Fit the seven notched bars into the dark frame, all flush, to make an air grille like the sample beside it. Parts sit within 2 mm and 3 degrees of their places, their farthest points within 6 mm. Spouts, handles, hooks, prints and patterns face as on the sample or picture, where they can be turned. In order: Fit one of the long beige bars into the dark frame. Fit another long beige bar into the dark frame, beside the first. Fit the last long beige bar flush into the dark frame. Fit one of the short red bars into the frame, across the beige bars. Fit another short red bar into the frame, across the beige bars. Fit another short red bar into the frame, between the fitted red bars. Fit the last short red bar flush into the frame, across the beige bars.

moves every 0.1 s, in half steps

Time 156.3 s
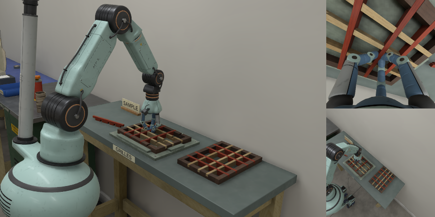C519 R490655613498600500432499573003t500486645i504506644m495506643e455527566

R500522500498500499500
R500522500
Ri468478466
hold
Rt500523486i474482476m525483478
R500512500t500508496i490493493m509494494
R500502500t500499500i501500500m499500500
R500500500t500498500i502501500m498501500
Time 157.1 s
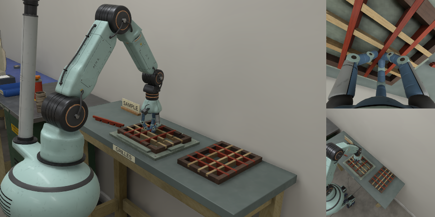C519 R490655613498600499432499573006t500484645i505507645m493507644e455527566

hold
hold
hold
R500488500t500495500i508503501m494503501
R497472500t500493500i513505501m490504502
R493454502500504500500t500493501i512504501m491503502
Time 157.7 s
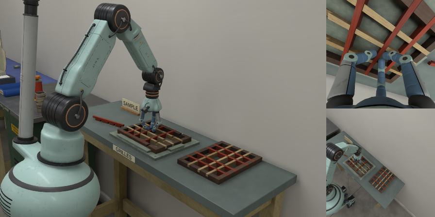C519 R490652613498600499432499573017t500479645i512509645m488509644e454526564

R487448508500510500500t500499501i507502501m493502502
R473456520500520500500i503500501
R456472530500530500500
R436486543500542500500
R422496552500552500500
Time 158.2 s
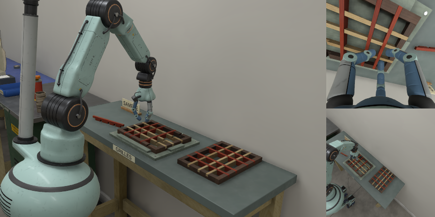C519 R480642619498600500451500587027t500478646i519511646m482511646e447522562

R413500558500558500500
R412500559500560500500m499500500
R412500559500560500500
R410502558501562498500
R409506560503562500500
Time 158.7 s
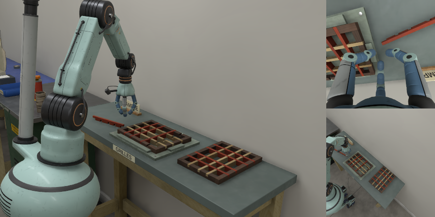C519 R456642636500600500505500600027t500478646i519511646m481511646e439524570

R411510556502560501500
R421514554502556501500
R430520548500550500500
R446522537500538500500
R461520526502526501500
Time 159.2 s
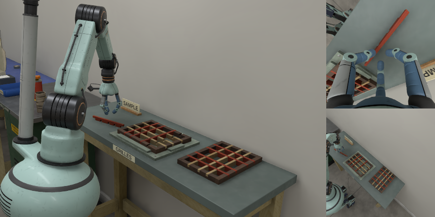C519 R435646649501600499550500586028t500478646i519511646m481511646e432529581

R478516513502516501500
R488512506502508501500
hold
hold
hold
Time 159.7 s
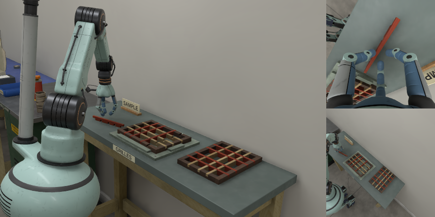C519 R432649651500600500557500582028t500478646i519511646m481511646e431531583

hold
R499516502
R497532500
R497536500
R500530500
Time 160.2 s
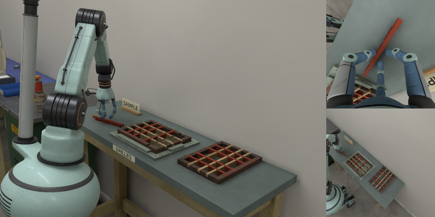C519 R431654652500600500557500582028t500478646i519511646m481511646e431533585

R500520500
R500512500
hold
hold
R500500500t500504500i497498500m504498500
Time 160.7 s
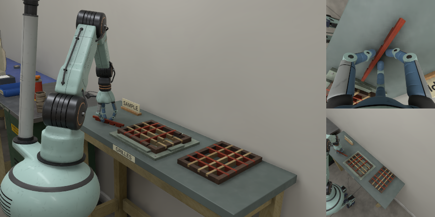C519 R431657652500600500557500582027t500478646i519511646m481511646e431535587

hold
Rt500504500i496498500m504498500
Rt500504500i496498500m504497500
Rt500504500i496498500m504498500
Rt500504500i496498500m504497500
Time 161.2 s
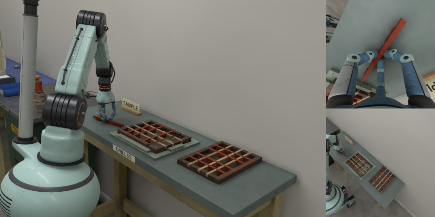C519 R431657652500600500557500582015t500484647i514508647m487508647e431535587

Rt500499500i496497500m504497500
Rt500501499i499499499m501499499
Rt500514493i485491490m515490490
Rt500527484i473483478m528483477
Rt500534476i466479467m534479466
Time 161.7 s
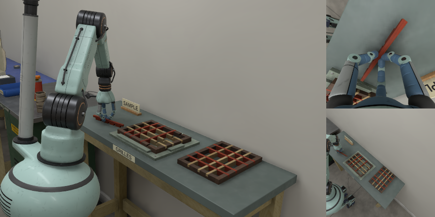C519 R431657652500600500557500582004t500486646i505507643m494506643e431535587

Ri473479473m529479471
Rt500531478i471480470m530479469
hold
hold
R500486500
R501470498t500530479
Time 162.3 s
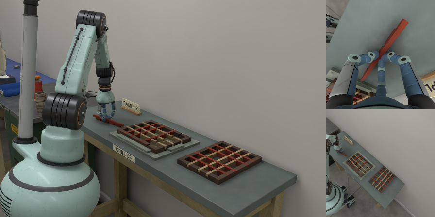C519 R431656652500600500557500582004t500487645i505507643m495507643e431534586

R506454495498502499500
R513446489498508499500
R528448479500518500500
R546458464499530502500
R565476449499542502500
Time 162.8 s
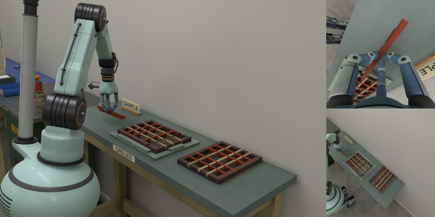C519 R438643647500600500567500574004t500487645i505507643m495507643e433527577

R579490436497552500500
R588498431497558500500
R592500429498560499500
R592502429498560499500
R589500429500560500500
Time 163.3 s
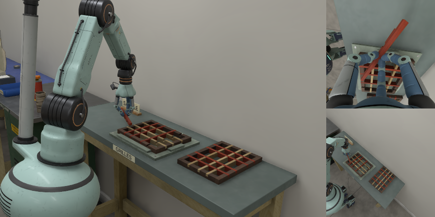C519 R459642630499600499594501534004t500487645i505507643m495507643e441522566

R591500430499560502500
R592500429497560500500
R592500429497560500500
R589500429498560499500
R591502428498560499500
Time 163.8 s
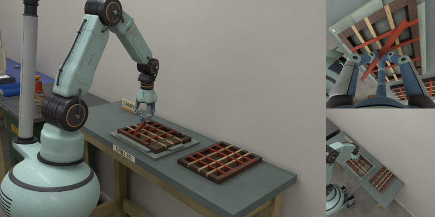C519 R486642608497600500596503472004t500487645i505507643m495507643e449520557

R589506429498558499500
R583510437498552499500
R573516445500548500500
R555518459500536500500
R539518471498524499500
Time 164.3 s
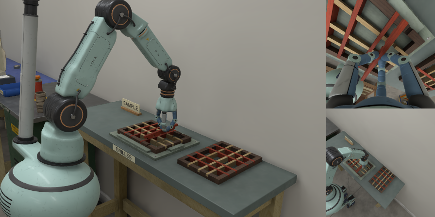C519 R507645592496600502573504432004t500487645i505507643m495507643e458522553

R522514484498514499500
R512512491498508499500
hold
hold
hold
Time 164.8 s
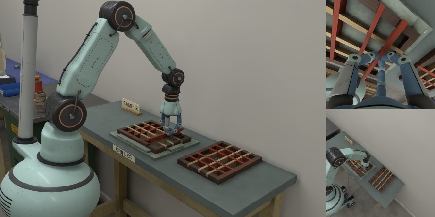C519 R510648589497600501567503426004t500487645i505507643m495507643e460524553

R502504501
R504506501497498500500
R503510500
R500512500
R500512500
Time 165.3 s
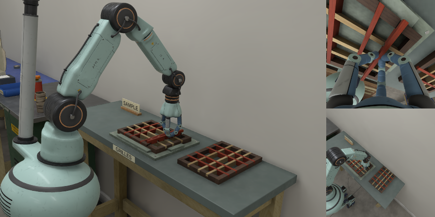C519 R511650589496600500568502427004t500487645i505507643m495507643e462525555

R500512500498500499500
R500512500
R499512502498500496500
R499514502498500496500
R499514502497500498500
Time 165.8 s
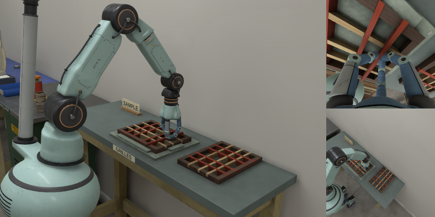C519 R511653589499600498568499427004t500487645i505507643m495507643e462526556

R500512500
R500510500
R500512500
R500514500502500501500
R500514500503500502500
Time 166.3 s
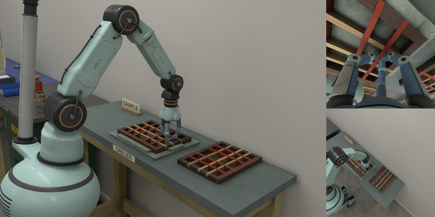C519 R511655589499600498568499427004t500488645i504507642m495507643e463527557

R500518500502500504500i472479471
hold
R500518500
hold
hold
R500522500
R500524500
R500526500
R500528500
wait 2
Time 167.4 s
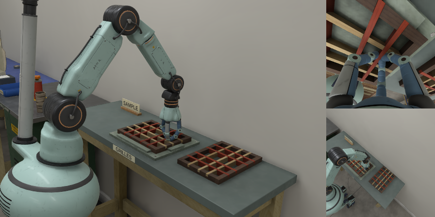C519 R511655589498600499568500427003t500488645i504507642m495507643e464527557

R500514500t500516491i484488488m517488487
R500502500t500499500i499500500m501500500
R500500500t500498500i501501500m499501500
hold
hold
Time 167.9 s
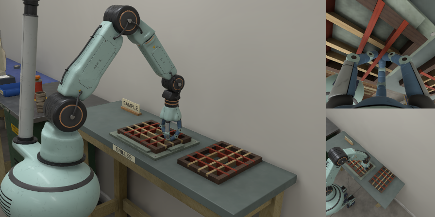C519 R511655589497600498568501427008t500485645i506509643m493508644e464527556

hold
R500490500t500496500i505502501m494502501
R497478498503500502500t500493501i509502502m491502502
R478476496512504507500t500492501i509502503m491502502
R462480494522506511500t500497501i508501503m493501502
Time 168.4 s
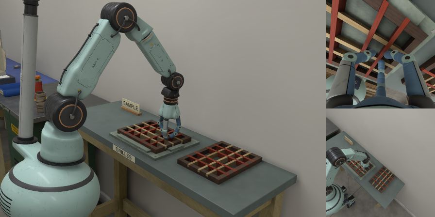C519 R508651589494600505567507426023t500478646i514511645m485510645e461525554

R472488497517504507500m495501501
Ri504500501
R500502500
hold
hold
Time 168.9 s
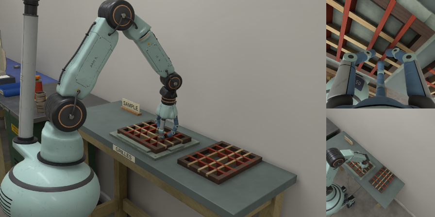C519 R505650589492599510566513426027t500478646i519511647m481511646e460523551

hold
R500504500
R501508498
R501510498
R501510498499500502500
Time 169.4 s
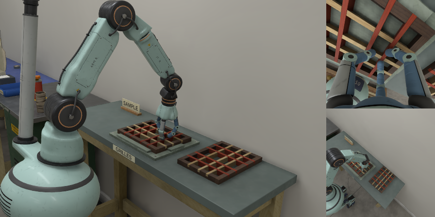C519 R506651588492599510566513426027t500478646i519510646m481511646e460523552

R501512498
R500516500m500501501
R498518499i500502501
R498522499i501503502
R499526502i500504502m500503502
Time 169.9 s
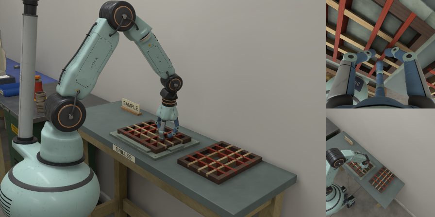C519 R506651588492599509566512425026t500478646i519507645m481508645e461524552

R498528503i500506503m499504503
R496528502m499505503
Ri500507504m500506504
R496528502502500504500i500508504m499507504
Ri500509504m499508505
Ri501510504
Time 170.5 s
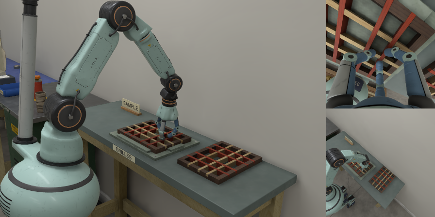C519 R506651588492599510566512426026t500478646i519508645m481508645e461524552

Rm499509505
R498524503i500511504
R499518502m498510505
R499514502i500512504
R499510502500500500500
R499506502m497509504
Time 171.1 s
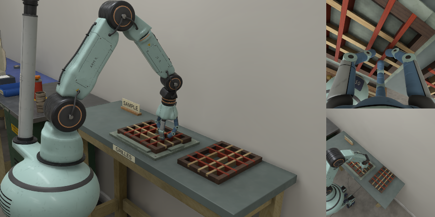C519 R506650588492599509566512426027t500478646i518512647m482511647e460523552

R500500500t500495500i507511502m492511503
R500494500t500484500i519516500m480517501
R498486499i520515499m478515499
R497464498i512501498m485507498
R493440492i502492498m498496497
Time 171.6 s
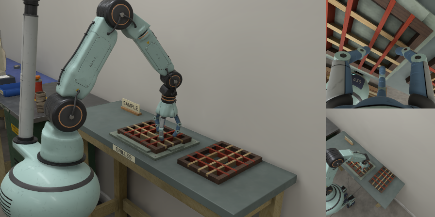C519 R505648588492599509566512426067t500464647i534529648m465527649e457521550

R483420485m504492498
R477414478i498494499
R477428478
R479448482i499499500
R486468489
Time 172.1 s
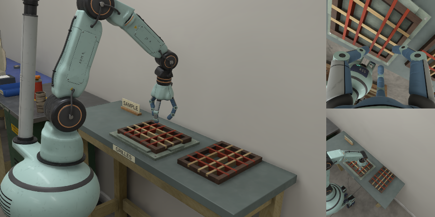C519 R500626583492599510566512426060t500462646i534519647m467520647e443513540

R494484495
R497496498
hold
R500500500
hold
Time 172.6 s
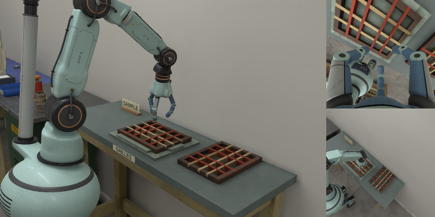C519 R499624583492599510566513426060t500462646i533519647m467520647e441513539

hold
hold
hold
hold
hold
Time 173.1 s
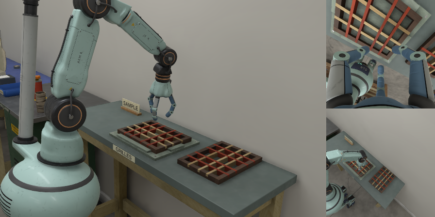C519 R499624583492599510566513426060t500462646i533519647m467520647e441513539

done
